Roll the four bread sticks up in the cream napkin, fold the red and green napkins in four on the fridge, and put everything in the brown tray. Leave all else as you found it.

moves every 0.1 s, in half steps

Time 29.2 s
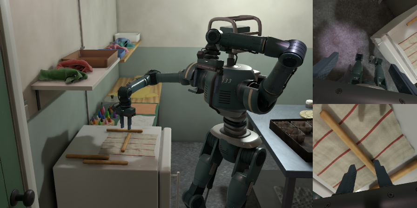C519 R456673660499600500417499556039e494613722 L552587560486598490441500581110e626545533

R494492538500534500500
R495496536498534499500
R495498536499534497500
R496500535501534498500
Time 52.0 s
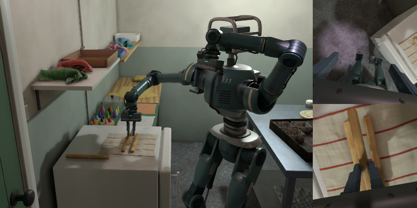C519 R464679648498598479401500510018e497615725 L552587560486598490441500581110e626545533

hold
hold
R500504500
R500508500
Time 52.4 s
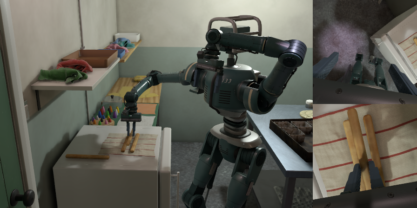C519 R464680648498598479401500510018e497615725 L552587560486598490441500581110e626545533

R500512500
R498514499500498500500
R500516500
R499516502
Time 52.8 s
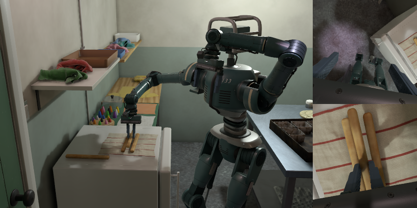C519 R464683648498598479400500509018e497616725 L552587560486598490441500581110e626545533

R499512502
R498508499
hold
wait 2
R500500500500500500510
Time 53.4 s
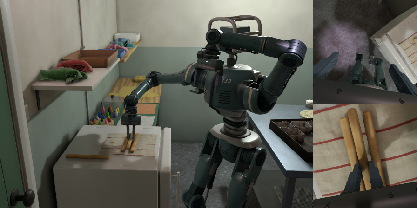C519 R463684648498598479400500509018e497616725 L552587560486598490441500581110e626545533

hold
hold
hold
hold
hold
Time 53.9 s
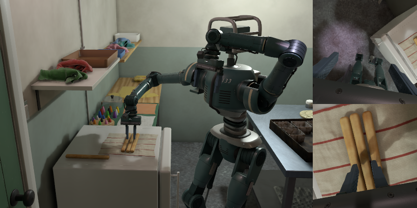C519 R463685648498598479400500509028e497616725 L552587560486598490441500581110e626545533

R502484501
R502468501500500500503
R499460502499504502500
R498462499499510502500
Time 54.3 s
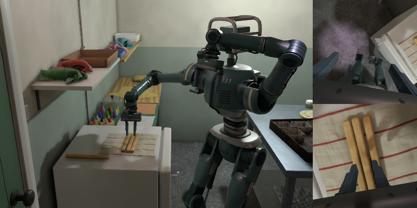C519 R463678648497598479401499511031e497615726 L552587560486598490441500581110e626545533

R492472490497520501500
R485482482495528501500
R478486473495534501500e489500487
R474488466495534501503
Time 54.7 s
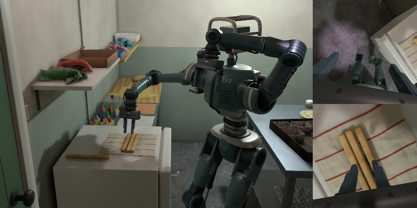C519 R460674643491597477405499532031e496614724 L552587560486598490441500581110e626545533

R468490460494534503500
R463492457494534503500
R460492453494534503500
R458494452494534503500
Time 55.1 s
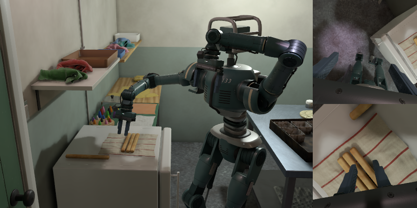C519 R452672634483596476417499555034e491617717 L552587560486598490441500581110e626545533

R457494451495534504500
R457496454496534502503
R461496456494534503500
R460498461494534503500
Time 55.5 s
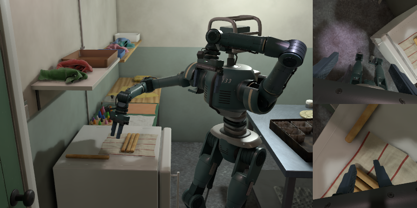C519 R443671624475594478433500574037e487621706 L552587560486598490441500581110e626545533

R461500463497534505500
R461502463499532506500
R461502463499532506500e486502448
R459504462497534505500
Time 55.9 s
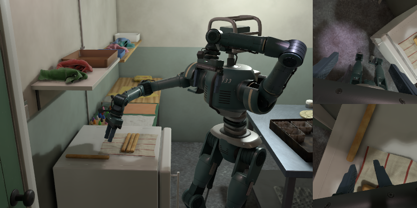C519 R434672617466593484454499589037e484623695 L552587560486598490441500581110e626545533

R459506462496534507500
R459510462498534508500
R457510466499534506500
R458510469499532506500
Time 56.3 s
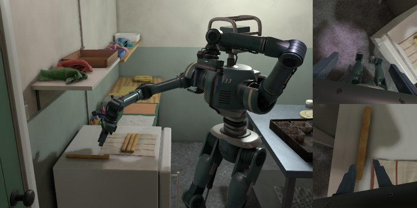C519 R425674609459591492478499598037e483625681 L552587560486598490441500581110e626545533

R460512474499534506500
R461516479499534506503
R464516486496532507500
R466516491496530507500
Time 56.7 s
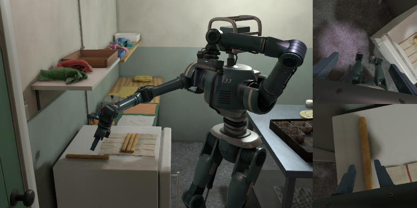C519 R417677605454589501503500600040e484626667 L552587560486598490441500581110e626545533

R466522499500520504500
R467530501
R473534503500502500500
R483534502
